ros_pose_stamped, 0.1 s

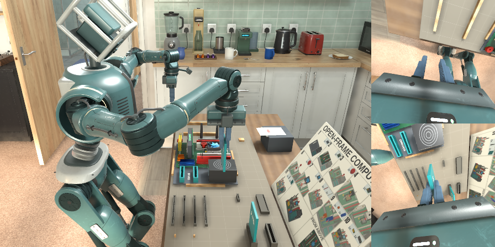R 480 -253 228, 1 0 -100, 100 0 1, 6. L 284 327 163, 0 0 -100, 0 -100 0, 31. Base. Camera 376 -1080 683, -2 91 -42, 100 2 0
right_pose: {position: {x: 0.4801, y: -0.2529, z: 0.2283}, orientation: {x: 0.706, y: 0.708, z: 0.001, w: 0.003}}
right_gripper: {position: 0.0061}
left_pose: {position: {x: 0.2836, y: 0.3272, z: 0.1634}, orientation: {x: 1.000, y: 0.000, z: 0.000, w: 0.001}}
left_gripper: {position: 0.0307}
base: {forward: 0.0000, left: 0.0000, turn_left: 0.000}

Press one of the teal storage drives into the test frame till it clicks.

right_pose: {position: {x: 0.4427, y: -0.2017, z: 0.2303}, orientation: {x: 0.706, y: 0.708, z: 0.001, w: -0.002}}
right_gripper: {position: 0.0001}
left_pose: {position: {x: 0.2836, y: 0.3274, z: 0.1636}, orientation: {x: 1.000, y: 0.000, z: 0.000, w: 0.002}}
